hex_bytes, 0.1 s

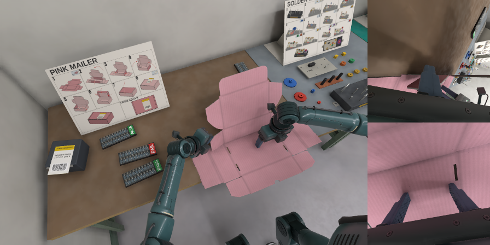R 310 757 373, -1 100 1, 94 0 35, 79. L 75 732 379, 57 64 51, 48 -77 42, 0. Base. Camera 1572, -4 85 53, 100 5 0

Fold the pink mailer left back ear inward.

80080080080080080047F75282E7F8800800800FFF800800800
